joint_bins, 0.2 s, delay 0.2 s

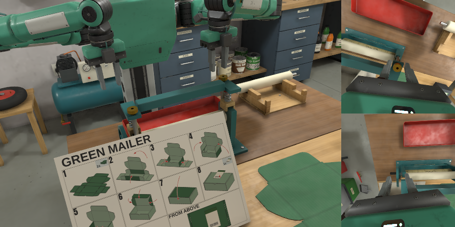R joints 108 46 -91 101 -76 99 48, 573 -229 1081, 0 0 -100, -15 99 0, 38. L joints 98 31 -81 93 99 -103 -108, 599 122 1071, -1 -1 -100, -14 99 -1, 38. Torso joints 581. Base. Camera 1369 -317 1420, -82 28 -51, 36 93 -8

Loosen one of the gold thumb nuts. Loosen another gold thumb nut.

128 118 124 109 128 125 200 89 128 127 128 126 128 127 120 87 128 128 128 128
